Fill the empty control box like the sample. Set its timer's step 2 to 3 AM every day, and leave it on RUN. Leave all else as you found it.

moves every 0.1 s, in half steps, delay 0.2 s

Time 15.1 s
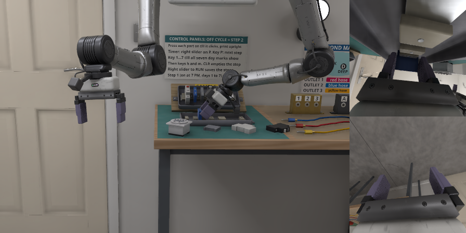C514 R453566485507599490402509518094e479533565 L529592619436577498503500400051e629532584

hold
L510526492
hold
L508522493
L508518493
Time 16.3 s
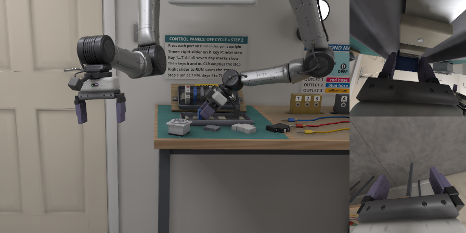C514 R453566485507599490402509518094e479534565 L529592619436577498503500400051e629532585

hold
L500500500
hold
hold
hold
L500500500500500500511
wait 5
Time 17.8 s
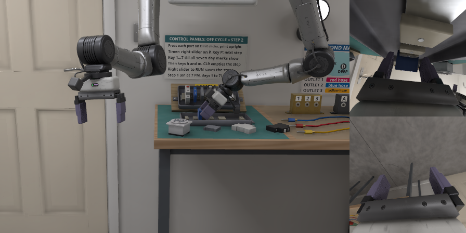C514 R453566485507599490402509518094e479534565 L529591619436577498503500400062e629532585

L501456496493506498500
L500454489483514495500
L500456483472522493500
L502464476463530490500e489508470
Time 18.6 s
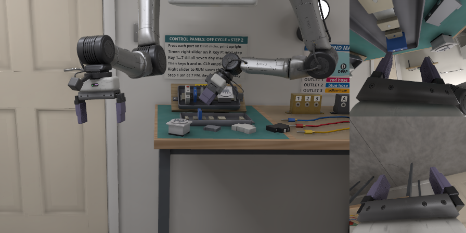C514 R453566485507599490402509518094e479534565 L530576612442581488470465411067e627533577

L503494467455542480500
L503498467456542477500e470510462
L506502468457544475500
L504504469459544474500
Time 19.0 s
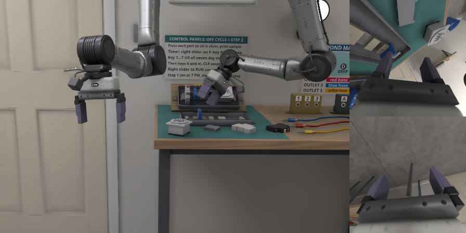C514 R453566485507599490402509518094e479534565 L531575606448583478443447437067e624535572

L504506469459544474500
L504508469460544471500
L504510469462544469500
L504514469464544468500e461502461
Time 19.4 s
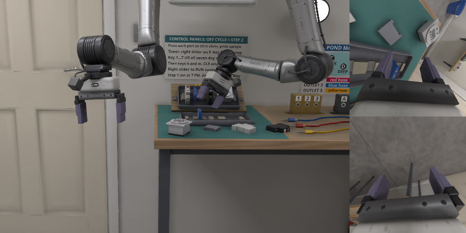C514 R453566485507599490402509518094e479534565 L532576598457584467415450483067e615536562

L503518467465544468500e458500459
L503522467467544465500e469500473
L504524469469542464500e484502491
L504528475474536467500e490502497
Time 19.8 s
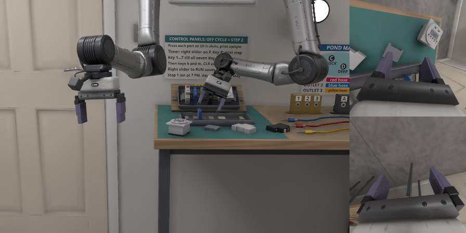C514 R453566485507599490402509518094e479534565 L533580591465583457407473525067e608537554

L503528478478530474500e498502505
L503526484485520482500e503500508
L504520492492510490500
L501512497497504497500
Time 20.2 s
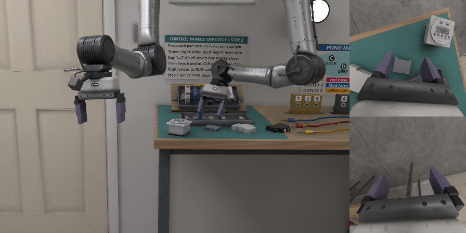C514 R453566485507599490402509518094e479534565 L534586586471582451412498548067e607537555

L500506500499502498500
hold
hold
L500506500
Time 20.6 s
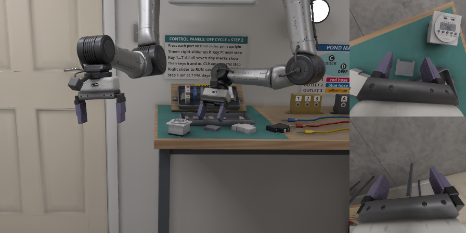C514 R453566485507599490402509518094e479534565 L534588586472582450413500550067e606537555

L500512500
L500522500
L499530498501498502500
L500530500
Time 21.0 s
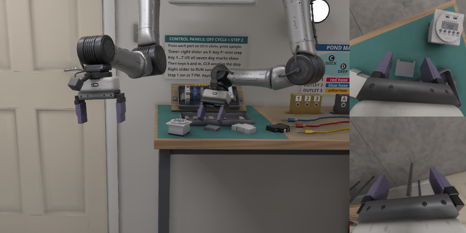C514 R453566485507599490402509518094e479534565 L534590586472582450413500550067e606537555

L500524500
L500516500
L500510500
hold
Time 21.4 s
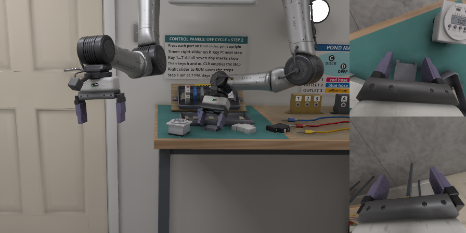C514 R453566485507599490402509518094e479534565 L534596586471582450413500549067e606537556

hold
L498500501500500500460
L500500500500500500460
L500500500500500500460
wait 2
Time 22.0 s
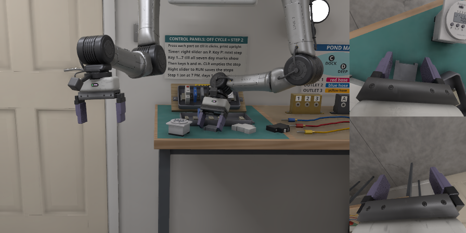C514 R453566485507599490402509518094e478534565 L534596586471582450413500549067e606538556

L500500500500500500460
L500500500500500500490
L500500500500500500490
L500500500500500500490
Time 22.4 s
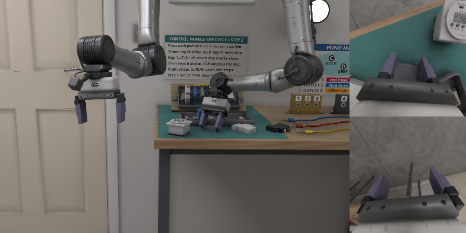C514 R453566485507599490402509518094e479534565 L534596586471582450413500549051e606538556

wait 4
L501492496
L501484485
L503480459
L504484437
L503494429
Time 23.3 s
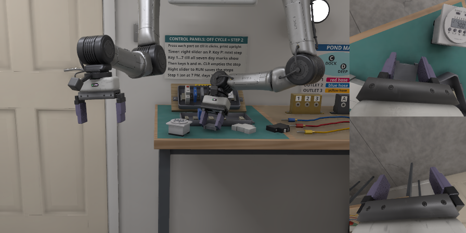C514 R453566485507599490402509518094e479534565 L534594582471582450413499549051e607536553

L502506438
L501516461
L500518481
L501514496
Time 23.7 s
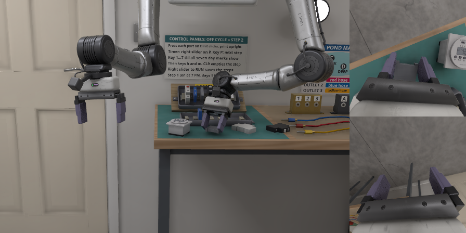C514 R453566485507599490402509518094e479534565 L534594569471582450413499549051e610533545

L500506500500500500511
hold
L500500500
hold
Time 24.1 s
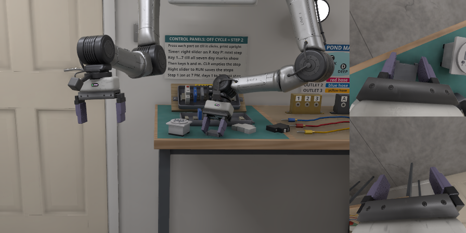C514 R453566485507599490402509518094e479534565 L534596568471582450413500549051e610533545

hold
hold
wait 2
L501496502498500501506
L502488506496500501500e499500496
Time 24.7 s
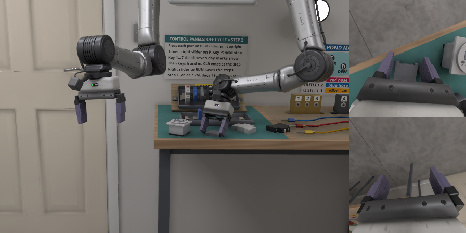C514 R453566485507599490402509518094e479534565 L534596568471582450413500549062e610533545

L505478509491500505500
L506470511486500509500
L510468518481500511500
L511466519479500512500
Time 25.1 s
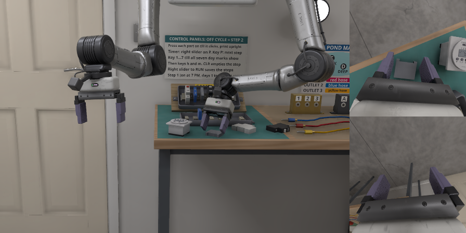C514 R453566485507599490402509518094e478534565 L535592570468577445413499549068e611534546

L510474518481500511500
L506484513484500508500e510504524
L503496509489500504500e514504527
L502502506e512502521
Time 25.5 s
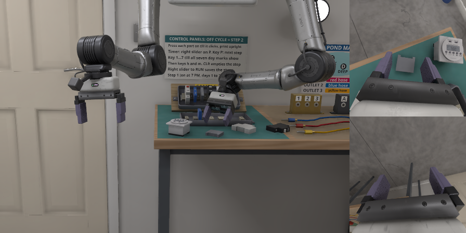C514 R453566485507599490402509518094e478534565 L537586574463566435413500549068e613535550

L501504502e508502510
L499504498
hold
hold
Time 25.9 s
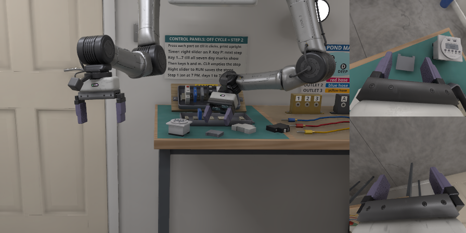C514 R453566485507599490402509518094e479534565 L537587574462564433413500549068e614535553

hold
L500506500
L501512502
L501520502501502502500
L501528502
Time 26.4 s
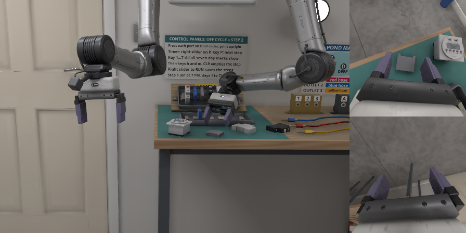C514 R453566485507599490402509518094e479534565 L537588574463564433413500549068e614535554

L502530499
L500526500
L500516500
L501508502
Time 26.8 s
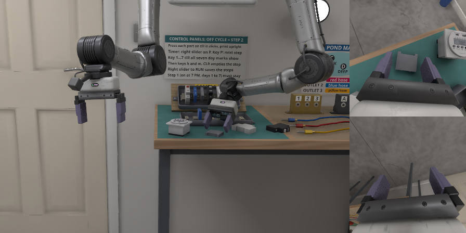C514 R453566485507599490402509518094e479534565 L538594574461564434413499550068e613536555

L501504502
hold
hold
L500500500500500500460
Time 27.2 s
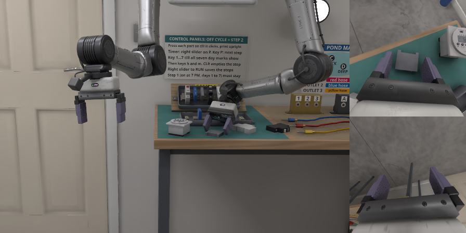C514 R453566485507599490402509518094e479534565 L538595575461564434413499550068e613536555

L500500500500500500460
L500500500500500500460
L500500500500500500460
L500500500500500500460
L500500500500500500490
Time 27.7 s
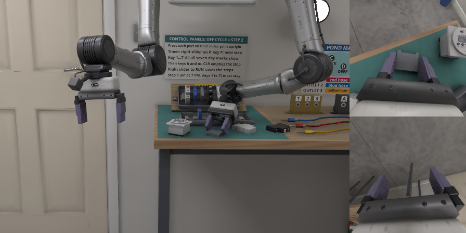C514 R453566485507599490402509518094e479534565 L538595575461564434413499550051e613536555

L500500500500500500490
L500500500500500500490
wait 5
L500492500501498502500
L499484504504496505500
L500476513510492511500
L498470520517486519500
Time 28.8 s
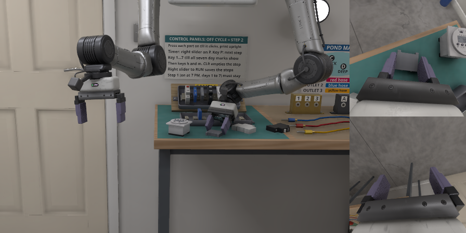C514 R453566485507599490402509518094e479534565 L538595575461564434413499550051e613536555

L499466528527478529500e522494509
L499466534536474536500e526494514
L499470540539470539500e531494521
L499474540541468539500e530496526
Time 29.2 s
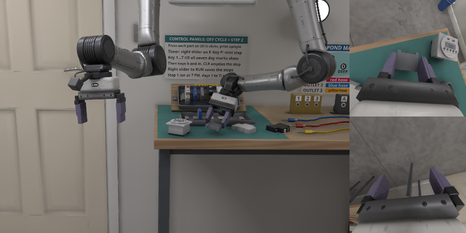C514 R453566485507599490402509518094e478534565 L537588580458568440410476535051e618535557

L497478541542468536500e528494526
L499482540544466535500e526494525
L500484542545466533500
L499486540545466531500
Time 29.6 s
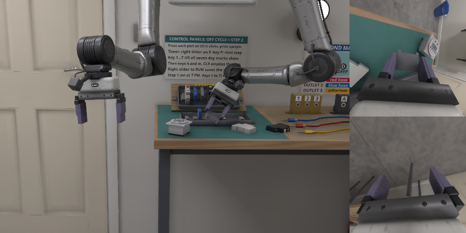C514 R453566485507599490402509518094e478534565 L537582589451573452417445501051e625533563

L499490540546466528500
L499490540548464528500
L499494540549464525500
L499496540548464523500
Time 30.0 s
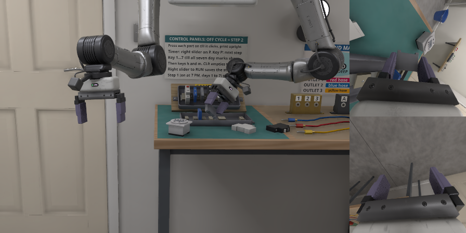C514 R453566485507599490402509518094e478534565 L537580598445576464436435459051e630532570

L499498540550464521500e515492524
L500500542551464518500e514492523
L501504540552464516500e516492526
L502508542551464514500e514492529
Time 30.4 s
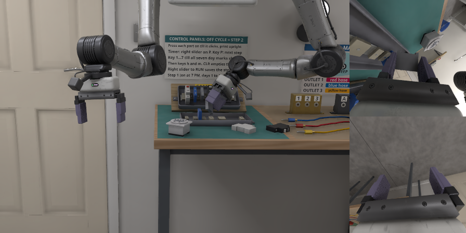C514 R453566485507599490402509518094e478534565 L537579606441577477463449423051e634530575

L501512540551464512500e512492528
L499518539548466511500e509494525
L499522528539474508500
L501524521527482505500
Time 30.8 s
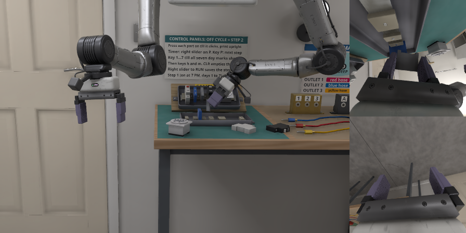C514 R453566485507599490402509518094e478534565 L537581615438578491491481402051e636529581

L502522512515490501500
L500520506506496500500
L498512501503498501500
hold
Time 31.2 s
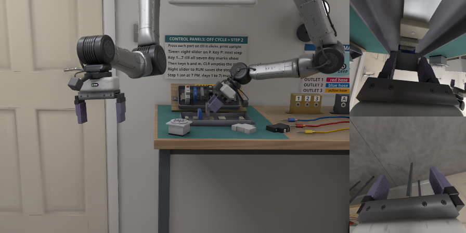C514 R453566485507599490402509518094e479534565 L537586619436577497503499400051e636528584

L500500500
L500500500
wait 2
L500504500
L500506500
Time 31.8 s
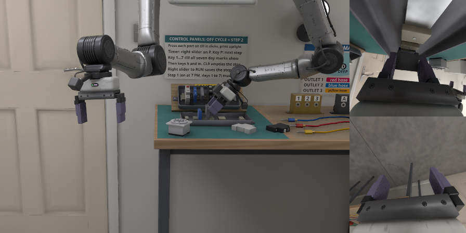C514 R453566485507599490402509518094e479534565 L537587619436577497504499400051e636528584

L500510500
L500514500
L500516500
L500516500502502499500
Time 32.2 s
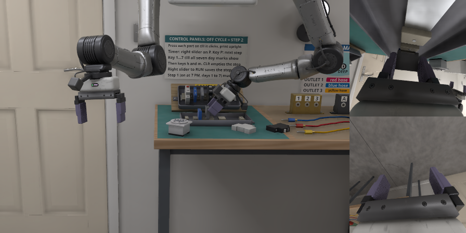C514 R453566485507599490402509518094e479534565 L537589619436577497504499400051e636529584

L502514499
L501514497
L503514497499500496500
L505518496500500494500
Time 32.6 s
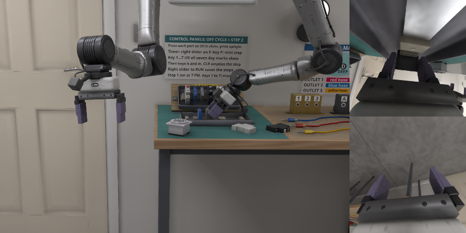C514 R453566485507599490402509518094e479534565 L537592619435576498503500400051e635529584

L506520494
L508522493501500491500
L510524492
hold
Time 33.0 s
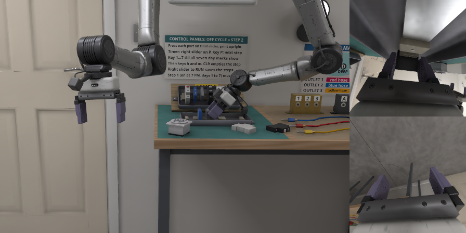C514 R453566485507599490402509518094e478534565 L537592619435576498503500400051e635529584

L510526492
L510524492
L508522493
L506516494500500494500
L505510496
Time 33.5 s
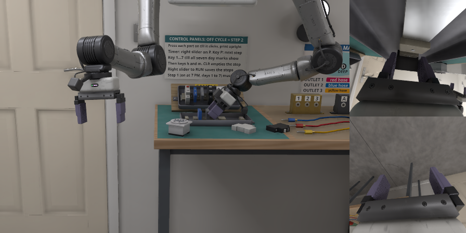C514 R453566485507599490402509518094e478534565 L537592619435576498503500400051e636529584

L501504497501500497500
L502500499
L500496500
hold
L500496500500500500500
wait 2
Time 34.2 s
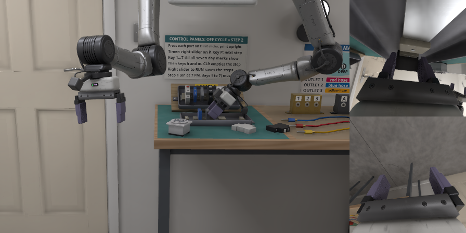C514 R453566485507599490402509518094e479534565 L537592619436576498503500400051e635529585

L500500500
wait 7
L500500500500500500511
hold
hold
hold
hold
hold
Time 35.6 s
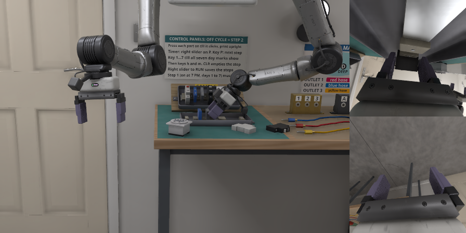C514 R453566485507599490402509518094e479534565 L537592619436576498503500400062e635529585

hold
L500494500
L500484500
L502472499502498499500
L506462498506496500500
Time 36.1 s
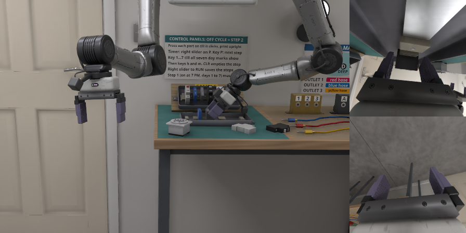C514 R453566485507599490402509518094e479534565 L537590619436576498503500400062e636529585

L515458495515490499500
L528458488525484498500
L538466482535476496500
L547478477543470496500e550466472
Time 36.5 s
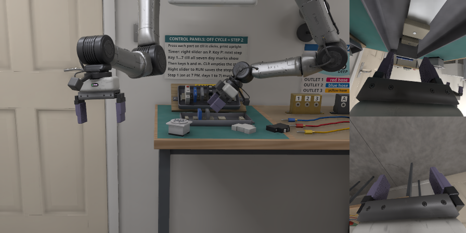C514 R453566485507599490402509518094e479534565 L541581618437577502510511401062e642525583

L555486476549466494500
L558490473550466491500
L557492476551464489500
L557496474551464489500
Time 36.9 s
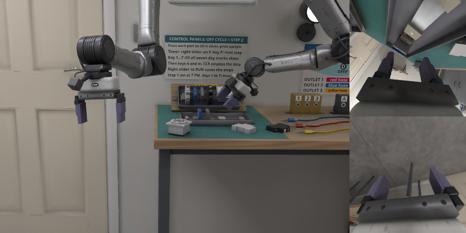C514 R453566485507599490402509518094e479534565 L552577613439578514534542416062e653517577

L557498474550464487500
L558500473549466483500
L558500473548466481500
L558502473548466479500
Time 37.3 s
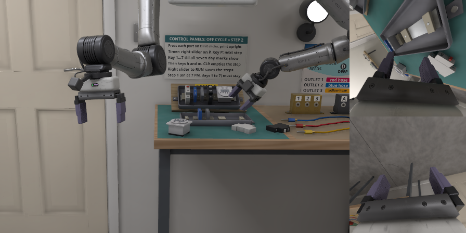C514 R453566485507599490402509518094e479534565 L565577607442577527559563450062e662507570

L559504475547466477500e520460447
L559506475548466475500e516462443
L558508473548466473500
L559510475547468471500
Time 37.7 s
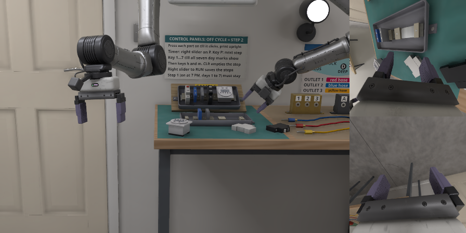C514 R453566485507599490402509518094e479534565 L578577601446574540578562491062e666498559

L558510473545468470500
L558512473544468468500
L557516476543470466500
L555518476541472467500
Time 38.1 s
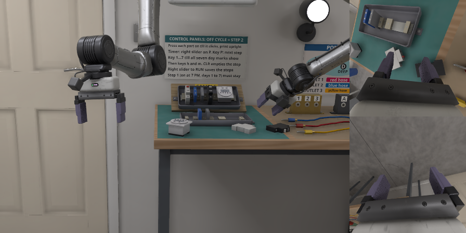C514 R453566485507599490402509518094e479534565 L589579596451571551587542525062e668493551

L550520478538476468500
L541522484531480472500
L526520489519486483500
L513516494511492490500
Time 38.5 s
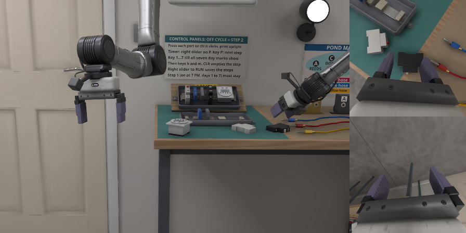C514 R453566485507599490402509518094e479534565 L601584590457566562585507552062e667489544

L506512498
L502508499
L500502500500500500500
L500500500
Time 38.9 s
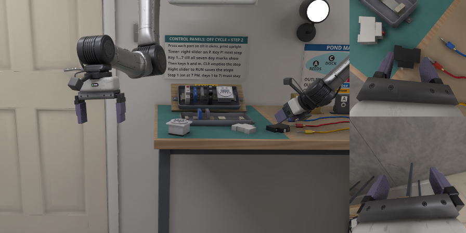C514 R453566485507599490402509518094e479534565 L603587590458564564584500555062e667490544

hold
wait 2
L500506500
L500512500
L499522498
